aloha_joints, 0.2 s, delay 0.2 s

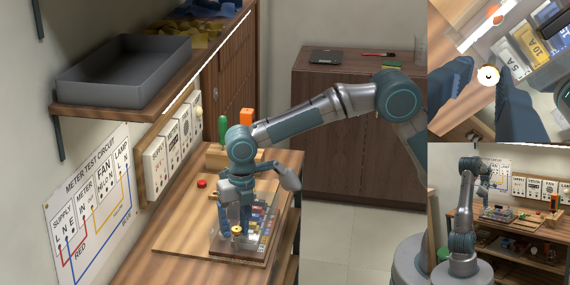R joints 1 25 87 0 68 -105, 601 -13 101, 0 0 -100, -97 -24 0, 34. Torso joints 26. Base. Camera 740 1211 984, -5 -89 -45, -100 8 -4
[0.023, 0.428, 1.526, 0.003, 1.180, -1.835, 0.38, 0.026, 0.000, 0.000, 0.000]

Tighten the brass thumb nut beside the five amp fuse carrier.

[0.022, 0.426, 1.529, 0.000, 1.178, -1.829, 0.22, 0.026, 0.000, 0.000, 0.000]
